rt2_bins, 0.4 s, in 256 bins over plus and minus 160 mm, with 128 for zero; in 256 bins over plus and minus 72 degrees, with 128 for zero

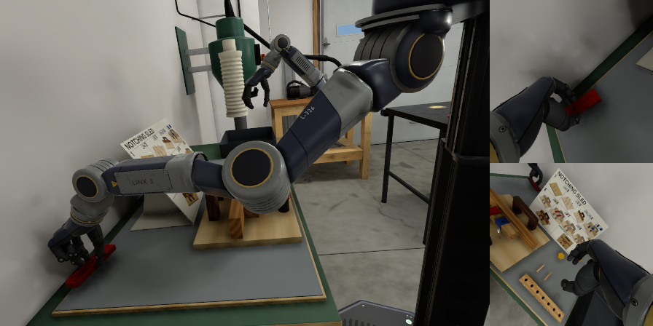R 503 -218 296, -1 0 -100, 77 64 0, 42, tips 15 18 124, 23 75 125, 6 75 125, -10 40 66, -22 39 60. L 683 449 54, 0 0 -100, -98 -20 0, 23, tips 15 -24 124, 24 -63 125, 6 -63 125, -10 -40 60, -21 -40 54. Base. Camera 131 722 417, 41 -85 -33, -91 -40 -11

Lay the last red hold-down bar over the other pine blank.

0 128 128 128 128 128 128 143 128 128 128 128 128 128 128 128 128 128 128 128 128 128 128 104 91 190 128 128 106 232 128 128 128 128 128 128 128 128 128 128 128 127 128 128 127 128 128 128
